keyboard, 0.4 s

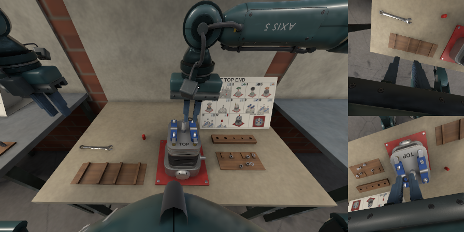R 48 224 252, 0 100 1, -100 0 6, 14. L -332 211 261, 0 100 -1, 100 0 0, 29. Base. Head 0 41. Camera 527, 0 66 75, 100 0 0

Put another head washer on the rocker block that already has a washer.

R> a39 f25 s4 q2 x14
